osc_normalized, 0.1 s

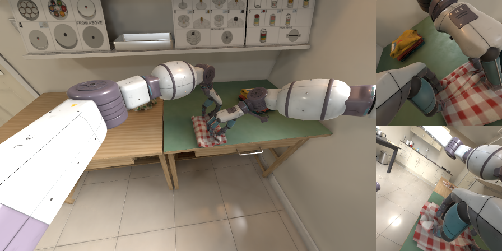R 648 -222 822, -1 31 -95, 3 95 31, 28, tips 21 34 153, 30 82 155, 6 82 154. L 795 -216 821, -1 31 -95, -7 95 31, 27, tips 21 -34 153, 30 -82 155, 6 -82 155. Base. Head -9 46. Camera 235 -11 1324, 69 -10 -72, -15 -99 0

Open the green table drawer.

[0.002, 0.014, 0.004, -0.070, -0.002, 0.002, 0.53, 0.000, 0.000, 0.000, 0.000, 0.000, 0.000, 0.000, 0.000, 0.000, -0.005, 0.011, 0.008, -0.067, -0.004, 0.006, 0.54, 0.000, 0.000, 0.000, 0.000, 0.000, 0.000, 0.000, 0.000, 0.000, 0.000, 0.000, 0.000, 0.000, 0.000]
